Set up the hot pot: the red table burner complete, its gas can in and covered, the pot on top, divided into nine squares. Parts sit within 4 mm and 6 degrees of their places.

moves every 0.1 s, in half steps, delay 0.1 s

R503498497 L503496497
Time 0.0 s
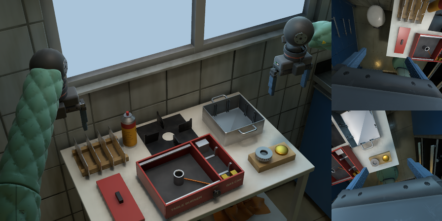C539 R599725548500600500594500534110e723687526 L429704476500600500594500535110e435678352

R499508493500502500500 L512502505
R491522484500506500466 L526514518500500500460
R481544472500512500500 L544530536500498500460
R472566458500518500500 L561542553500498500460e506478556
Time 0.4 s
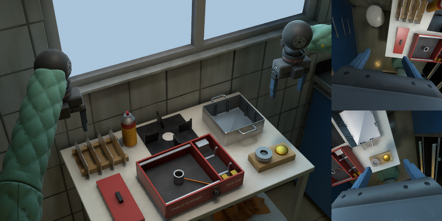C539 R597728546500600500595500532079e722688526 L432707479500600500594500535079e435678354

R467580449500522500500 L572550562500498500460e509474566
R466584445501524502500 L576552564501498502478e504492573
R463584445501524502500 L578554563e501508578
R462586443498522501500 L578554563502498499500e504502581
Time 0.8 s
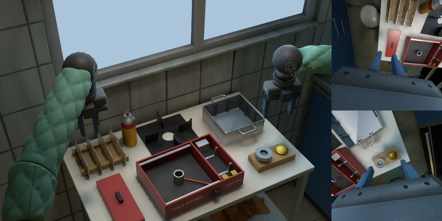C539 R590745536500600500599500517076e717693529 L446717492499600500593501536028e436675364

R464584446498522501500 L578556563500496500500e511492583
R471584454500520500500 L576552564e516486586
R481572466501514502500 L576552564500498500500e519490589
R492558481 L576552564502498499500e520492591
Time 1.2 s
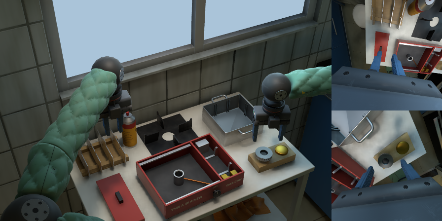C539 R583763526501600500600499502076e710699532 L462730505499600499592501538028e437674378

R499534493 L578554563502496499500e523496594
L578554563e526498594
R502500499 L576554564e529502599
L576554564500498500500e534502600
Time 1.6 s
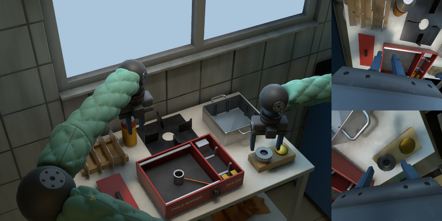C539 R582769524500600500600500500076e708703533 L477742518500600499592500540028e441672395

L576554564
L576554564501496502500
L576556564e541520602
L576554564502498499500e545520601
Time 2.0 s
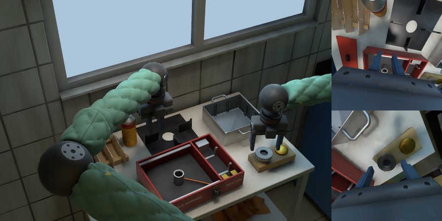C539 R582769525500600500600500500076e708703533 L492753532499600499591501542028e448672413

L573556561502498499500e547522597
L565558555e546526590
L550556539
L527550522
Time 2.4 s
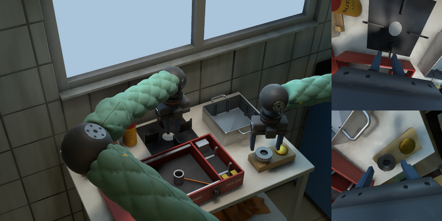C539 R582769525500600500600500500076e708703533 L506766544500600499590500543028e456675430

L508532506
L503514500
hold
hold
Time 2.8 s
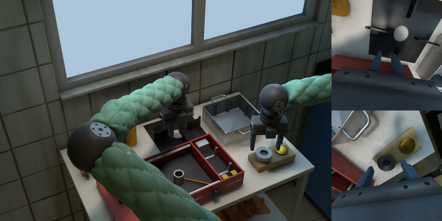C539 R582769524500600500600500500076e708703533 L508772546500600500590500543028e458678435

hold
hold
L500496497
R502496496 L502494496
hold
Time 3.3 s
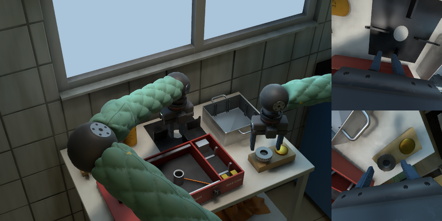C539 R582769525500600500600500500076e708703533 L508772546500600500590500543028e458678435

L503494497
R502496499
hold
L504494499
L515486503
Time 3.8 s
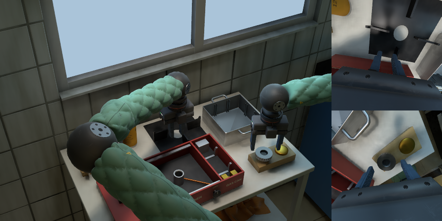C539 R582769524500600500600500500076e708703533 L508772546500600500590500543028e458678435

L528480508
L536482514e527498535
L536492514500498500500
L526508509
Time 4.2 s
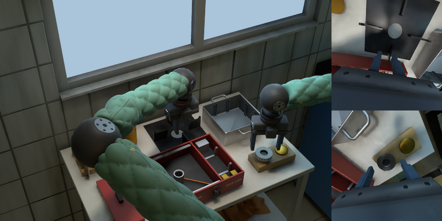C539 R582769524500600500600500500076e708703533 L513769548500600500590500543028e460677437

L513520502
L503516500
hold
hold
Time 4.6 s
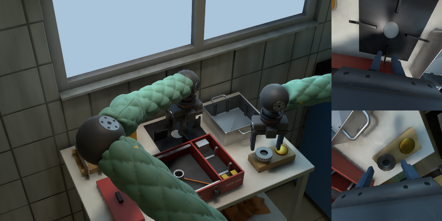C539 R582769524500600500600500500076e708703533 L516772549500600500590500543028e462678440

hold
hold
L502498499
L500512497
L500526497
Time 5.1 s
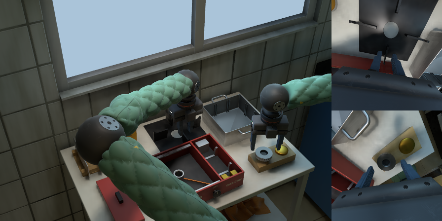C539 R582769524500600500600500500076e708703533 L516772549500600500590500543028e462678440

L500540497e507526520
L502544499
L502542499
L502534499
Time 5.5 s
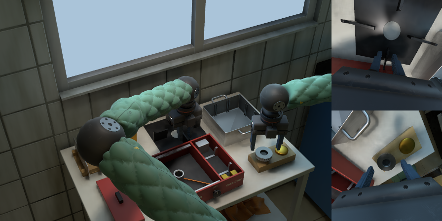C539 R582769524500600500600500500076e708703533 L516780549500600500590500543028e462681442

L502516499
hold
hold
L500496497500500500472
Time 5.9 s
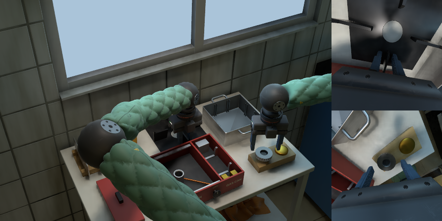C539 R582769524500600500600500500076e708703533 L516785549500600500590500543028e462683443

hold
hold
L502498499
hold
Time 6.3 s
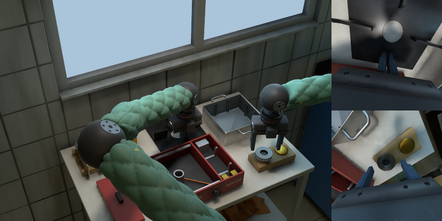C539 R582769524500600500600500500076e708703533 L516785549500600500590500543005e462684443

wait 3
L502476499
L502448499e508486503
L502412499e509466495
L500388497e508462491
L502374496e507458486
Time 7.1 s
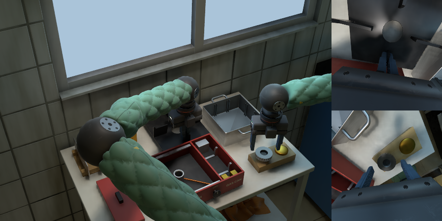C539 R582769524500600500600500500076e708703533 L516777549500600499590500543005e462679441

L501376489e505462485
L502386469e498462473
L500402445e487466461
L501426418501498502500e476472444
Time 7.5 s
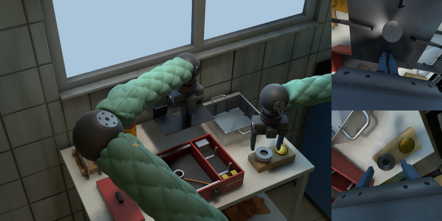C539 R582769524500600500600500500076e708703533 L516752547500600499590500544005e462669434

L501448397e465480432
L502474385e461492428
L500486384500498500500e461500428
L500494384e462506425
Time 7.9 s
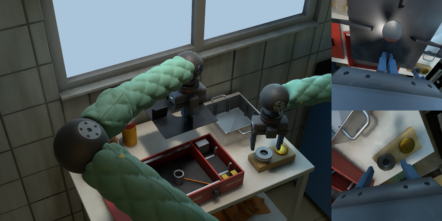C539 R582769524500600500600500500076e708702533 L516741527500600500590500544005e455663418

L502496382500498500500e462510425
L503504384500498500500e463516426
L503518387e466522429
L501540407500498500500e473530450
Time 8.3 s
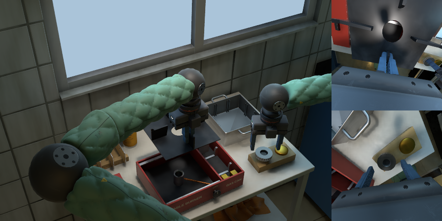C539 R582769524500600500600500500076e708703533 L516741504500600500589500546005e446664400

L501558431e478534471
L503574458e485534497
L505580478
L504572489e487548522
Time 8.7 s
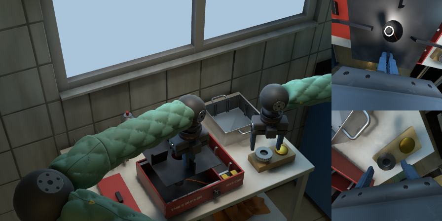C539 R582769524500600500600500500076e708703533 L516753489500600500588500547005e441670391

L502552496e484554519
L500524497e492542518
L502506496e498518513
hold
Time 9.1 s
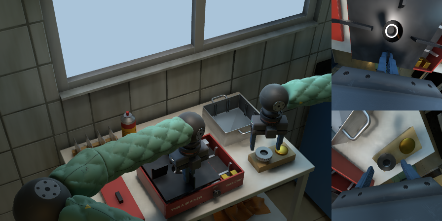C539 R582769524500600500600500500076e708703533 L516765487500600499588500547005e438679392

hold
hold
hold
L503496500
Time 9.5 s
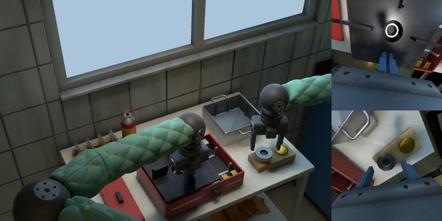C539 R582769524500600500600500500076e708703533 L516765487500600499588500547005e438679392

hold
L503494500503500503500
hold
hold
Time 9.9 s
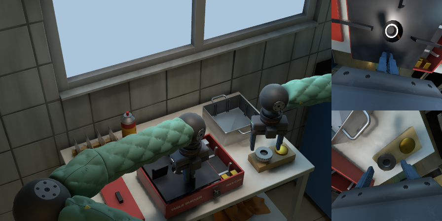C539 R582769524500600500600500500076e708703533 L516765487500600500588500547005e438679393

hold
L502498499
L500502500
L500504500
L501504502
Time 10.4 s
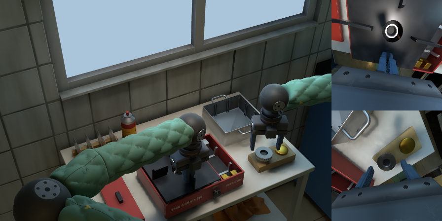C539 R582769524500600500600500500076e708703533 L516766487500600500588500547005e438679393

L503504500
L502504499
L502504499
L502504499502498499500
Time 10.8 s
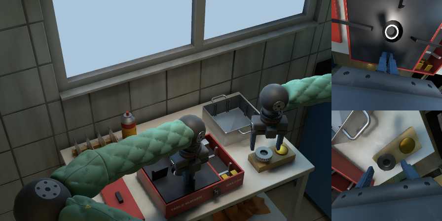C539 R582769524500600500600500500076e708703533 L516768488499600500588501547005e438680393

L504504499500498500517
L503500497500500500500
hold
L502498499
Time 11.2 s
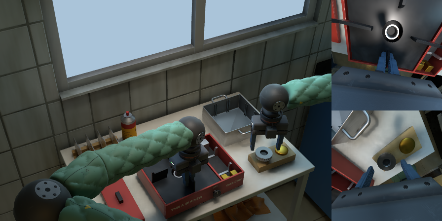C539 R582769524500600500600500500076e708703533 L516769487500600500588500547019e438680394

hold
hold
R502514499500502500500 L502478499
R501530502 L502456499
R503536500 L493432498e502482487
